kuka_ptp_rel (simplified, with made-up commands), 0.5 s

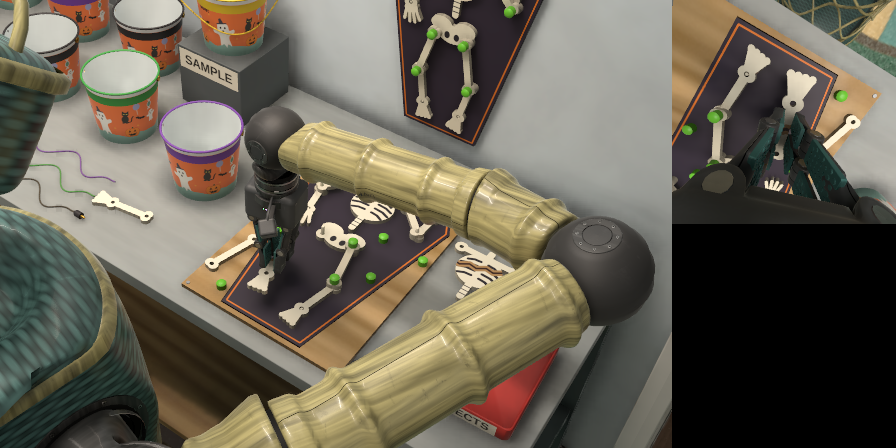R joints 103 21 79 120 97 78 77, 536 101 63, 1 0 -100, -35 94 0, 11. Torso joints 511. Camera -102 -589 1057, 53 47 -70, 70 -71 5

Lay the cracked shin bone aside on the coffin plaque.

PTP_REL {A1 0.95, A2 10.14, A3 -2.03, A4 1.48, A5 -0.30, A6 0.44, A7 -0.38}
GRIP(0.3)
SET_torso({t1 -1.2})
